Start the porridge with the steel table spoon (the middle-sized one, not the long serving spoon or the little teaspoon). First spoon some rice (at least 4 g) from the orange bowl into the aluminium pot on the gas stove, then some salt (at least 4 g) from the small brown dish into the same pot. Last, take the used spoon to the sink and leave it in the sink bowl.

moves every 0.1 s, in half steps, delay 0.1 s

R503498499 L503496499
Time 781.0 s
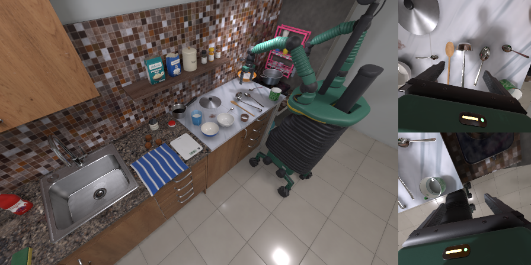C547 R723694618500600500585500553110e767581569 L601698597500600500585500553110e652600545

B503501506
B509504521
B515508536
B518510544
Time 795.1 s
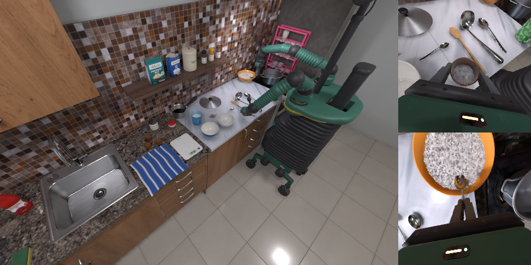C547 R652727679499600501571500570007e699639618 L596731531505571570600500493072e632618465

R481516520508500511500 L513468528500504500500
R482514523512500512500 L518468540500504500500e500476527
R481510524515500514500 L523470549501506498500
R480504523518500518500 L526470557502506501500
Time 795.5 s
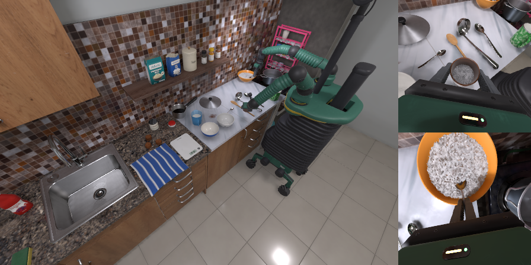C547 R647731683491599508571501570008e698640618 L598725538507571570600500490072e634612469

R482500518523500522500 L529472568502508501500
R491494509525500526500 L536474577500508500500
R503488499527500527500 L539476585500510500500
R510484494527500527500 L542478596500510500500
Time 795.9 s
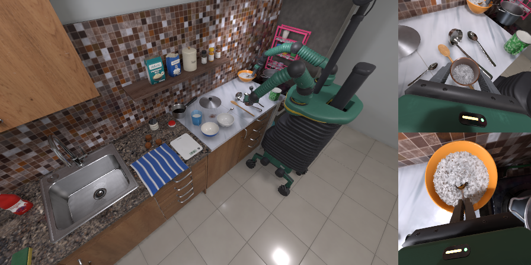C547 R644731687472592527571501570007e700627613 L605719556512571569599500483072e633608477

R516484490527500527500 L545478604502510501500
R523486485525500526500 L547482609502512501500
R528482480523500522500 L548484612500512500500
R522478482518500518500 L550486618500512500500
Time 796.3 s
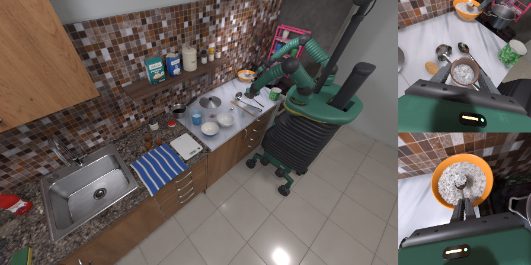C547 R647729684459581542571500570007e711617617 L613717576518571568597499476072e629608485

R514480485511500514500 L550490618502512501500e473508583
R507488490505500509500 L539492593502510501500e479508570
R502494496503500504500 L526494561502506501500
L513496528502502501500
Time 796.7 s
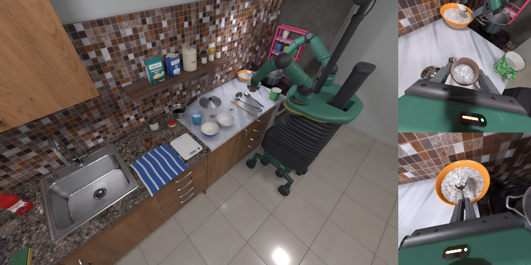C547 R649726682452573548572501570007e724614625 L623715600523571567595499468072e623609503

L505496507
hold
hold
hold
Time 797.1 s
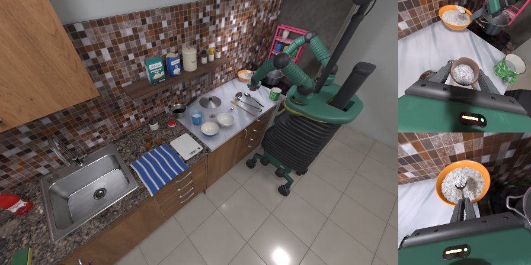C547 R649726681452573549572500570007e724614625 L624715601523570567595500467072e623610504

hold
R522498504500498500500
R546496511
R577496520
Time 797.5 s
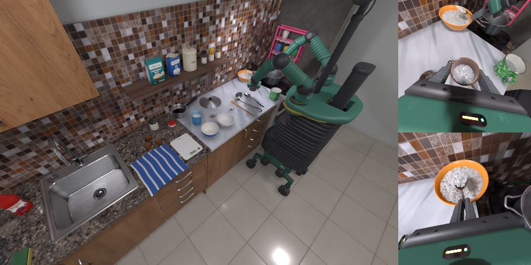C547 R652726682452573548571500570007e725613626 L623715601523570567595500467072e623610504

R603498526499498502500
R614496531499496502500
R616496532498496499500
R612496530
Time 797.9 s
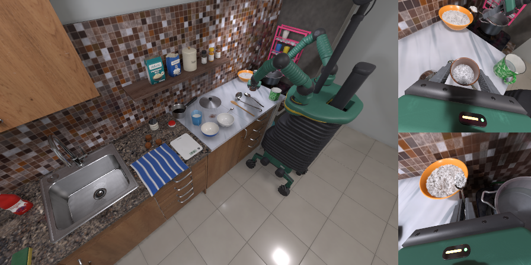C547 R673726688451573547570500572007e743612632 L624715601523570567595500467072e623610504

R608496530500498500500
R603496530500498500500
R601494531
R597496529498500499500
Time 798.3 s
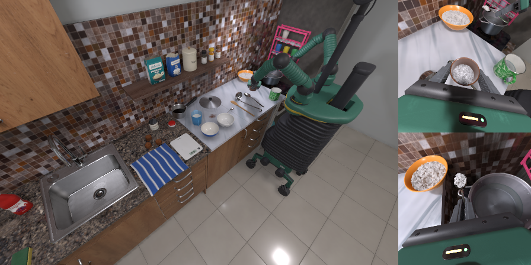C547 R696725695451574546569500573007e765612634 L624715601523570567595500467072e623610504

R592496529499500497500
R593496532499500488500
R596498531500498478500
R586500529501496461500
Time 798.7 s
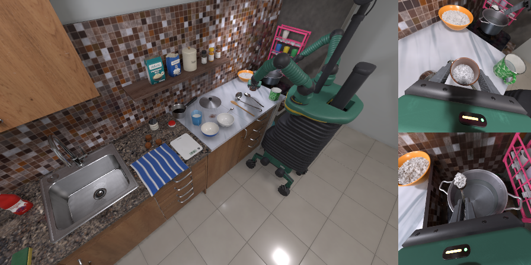C547 R717725702456578545568497573007e780614631 L624715601523570567595500467072e623610504

R568498524503496448500 L501496498500502500500
R537488516503496444500 L501492507500504500500
R508482506504496446500 L506486516500506500500
R491476500507494445500e318488458 L516476530500512500500
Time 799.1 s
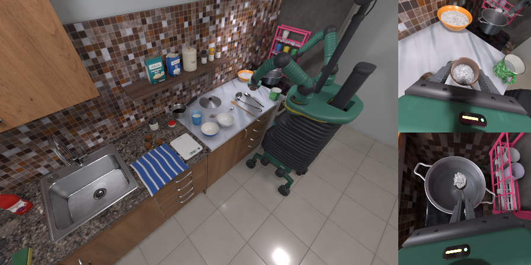C547 R729726706483588544559473576007e761606629 L624714603524571566594500466072e623609505

R487476498507494444500e328508452 L525466545500518500500
R484474501506492441500e344528451 L530460557500520500500
R480476504504490437500e364544456 L535456566502522501500
R478476505501488438500 L537452569502524501500
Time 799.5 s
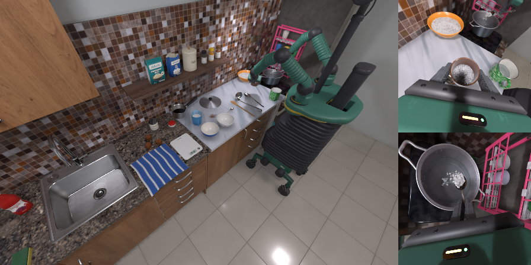C547 R727722706517587546538451578007e727607620 L629708613533571562588500453072e626606515

R478478505500488445500 L537452571500526500500
R480484504497488456500 L537452571500526500500
R487490505497490470500 L538452572502524501500
R492492503497494483500 L539452570502522501500
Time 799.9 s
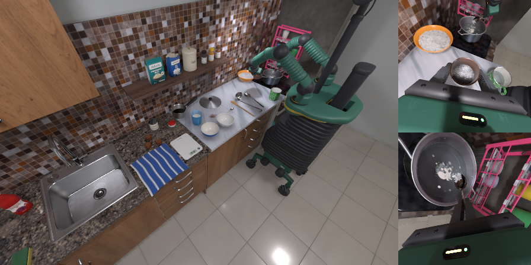C547 R723719707543577547511443582007e710616616 L637698629545571554578500437072e630606529

R498494499499498493500 L537454567502522501500
L530458557502520501500
L523470540503514499500
L514482522503508499500
